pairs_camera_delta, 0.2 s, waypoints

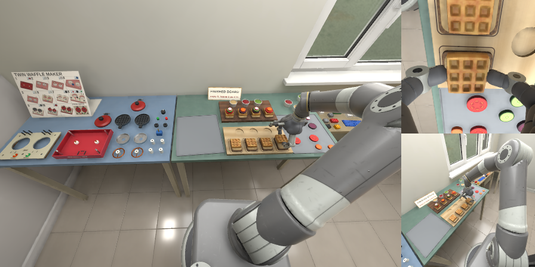R 468 30 863, -1 60 80, -2 -80 60, 50, tips 0 -39 163, 30 104 172, 0 34 162, -30 103 172. Base. Camera 778, 0 -61 -79

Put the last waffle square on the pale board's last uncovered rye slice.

position x=+15 y=+9 z=+13 rotation rx=+0.1 ry=+0.3 rz=-0.5 grip=-14 thumb thumb_x=+0 thumb_y=+2 thumb_z=+0 index index_x=+0 index_y=+0 index_z=+0 middle middle_x=+0 middle_y=-3 middle_z=-1 ring ring_x=+0 ring_y=+0 ring_z=+0 | base forward=+0 left=+0 turn_left=+0.0
